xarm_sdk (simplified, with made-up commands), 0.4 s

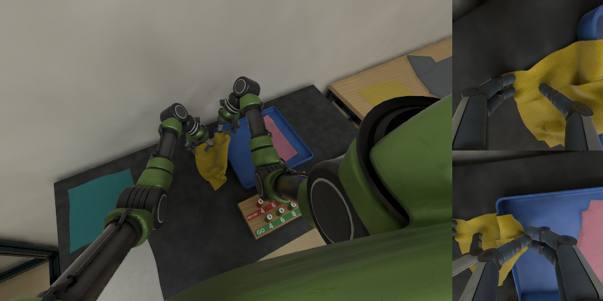R 574 -272 61, 0 0 -100, 0 -100 0, 0, tips 0 -2 140, 12 6 144, -12 5 143. L 574 -132 17, 1 1 -100, -46 -89 -1, 37, tips 0 27 145, 12 -27 146, -12 -27 146. Base. Camera 95 -30 821, 45 -22 -86, -43 -90 0
right.set_servo_cartesian([574.4, -271.7, 61.0, 179.9, -0.3, 0.0])
right.set_gripper_position(0)
right.move_thumb(0.0, -2.2, 140.2)
right.move_index(11.5, 5.8, 143.7)
right.move_middle(-11.5, 4.5, 143.3)
left.set_servo_cartesian([574.2, -131.9, 16.7, -179.4, -0.1, -27.7])
left.set_gripper_position(250)
left.move_thumb(0.0, 26.9, 145.0)
left.move_index(11.5, -27.4, 146.3)
left.move_middle(-11.5, -27.1, 146.3)
base.move(0.0, 0.0, 0.0)

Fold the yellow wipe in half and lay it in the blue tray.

right.set_servo_cartesian([574.7, -271.9, 60.8, 179.9, -0.3, 0.0])
right.move_thumb(0.0, 14.7, 129.6)
right.move_index(11.5, -10.3, 135.6)
right.move_middle(-11.5, -9.2, 135.8)
left.set_servo_cartesian([573.8, -131.9, 14.5, -179.4, 0.0, -27.7])
left.set_gripper_position(7)
left.move_thumb(0.0, 4.4, 136.7)
left.move_index(11.5, -10.2, 141.2)
left.move_middle(-11.5, -9.5, 141.3)
base.move(-0.1, -0.1, 0.0)
